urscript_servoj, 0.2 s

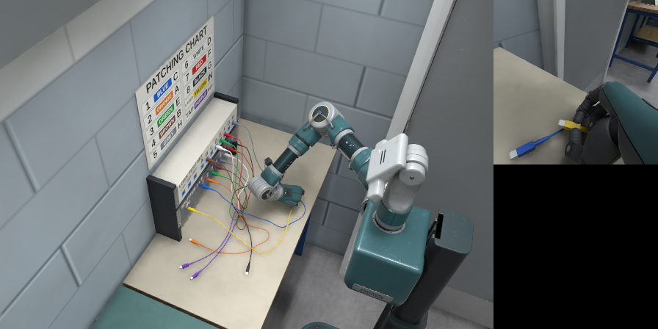R joints 93 45 -133 102 -91 100 50, 379 -346 17, 9 -53 -85, -95 -29 8, 0, tips 17 36 106, 19 56 109, 6 45 63, -10 43 56, -22 42 51. Torso joints 678. Base. Camera 146 774 1345, 25 -65 -72, -92 -39 4
servoj([1.6204, 0.7839, -2.3203, 1.7737, -1.5811, 1.7479, 0.8687])
rq_move(255)
set_thumb([0.017, 0.036, 0.106])
set_index([0.019, 0.056, 0.109])
set_middle([0.006, 0.045, 0.063])
set_ring([-0.010, 0.043, 0.056])
set_little([-0.022, 0.042, 0.051])
set_torso([0.678])
set_base([0.000, 0.000, 0.0000])

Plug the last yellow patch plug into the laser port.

servoj([1.6953, 0.7813, -2.2976, 1.8726, -1.5600, 1.8212, 0.8854])
set_thumb([0.018, 0.042, 0.104])
set_index([0.020, 0.048, 0.104])
set_little([-0.022, 0.042, 0.050])
set_base([0.000, 0.000, 0.0005])
